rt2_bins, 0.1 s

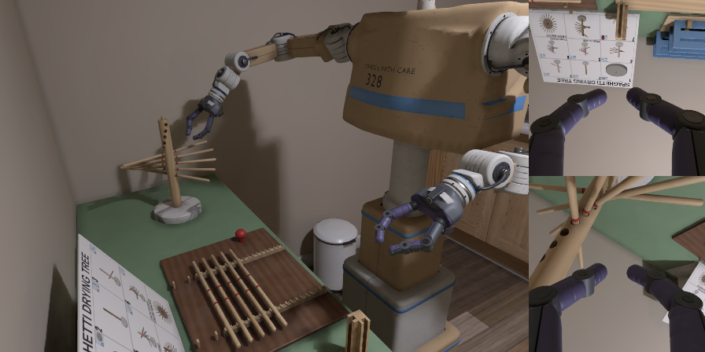R 463 -552 320, 67 6 -74, -40 87 -30, 18, tips 0 -17 146, 0 17 147. L 358 255 284, 89 -11 -44, 7 99 -11, 18, tips 0 17 146, 0 -17 146. Base. Camera 792 621 654, -42 -82 -39, -88 48 -5

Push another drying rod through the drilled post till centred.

0 124 145 126 126 128 139 218 128 128 128 128 128 128 128 128 128 128 128 128 218 128 128 128 128 128 128 128 128 128
